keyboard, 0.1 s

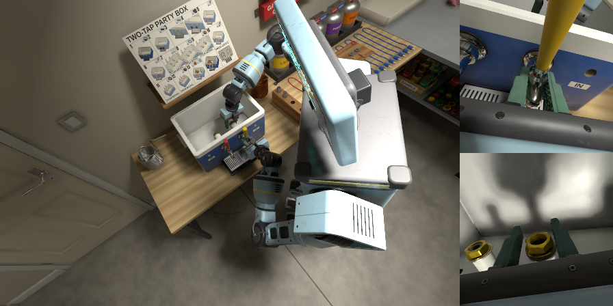R -145 933 669, -19 97 -12, 82 22 53, 42. L -66 916 558, -53 36 77, 83 0 56, 23. Base. Camera 1079, -14 87 46, 99 16 0

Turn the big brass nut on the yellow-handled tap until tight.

R> r1 s1 k2 j4 L> x23
